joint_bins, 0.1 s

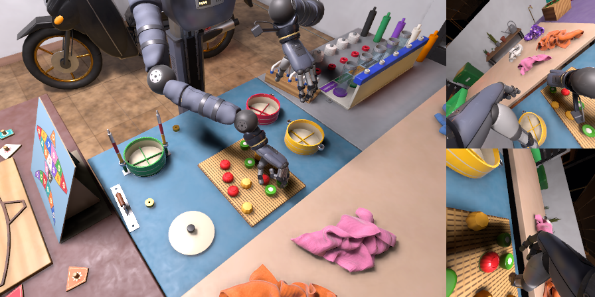R joints 50 18 -54 58 27 -40 -13, 738 -161 64, 37 -33 -87, 73 69 5, 34, tips 15 13 124, 15 80 125, 6 44 74, -10 40 66, -22 39 60. L joints 71 11 -62 90 35 -97 61, 602 -13 293, 0 0 -100, -100 0 0, 96, tips 15 12 123, 21 -106 124, 4 -106 125, -13 -107 122, -28 -104 102. Torso joints 720. Base. Camera 1054 -575 818, -53 37 -76, 56 83 1

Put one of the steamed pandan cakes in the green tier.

128 128 128 128 128 128 128 90 128 128 128 128 128 128 128 128 128 128 128 128 128 128 128 128 128 128 128 128 128 128 255 128 128 128 128 128 128 128 128 128 128 128 128 128 128 128 128 128 128 128
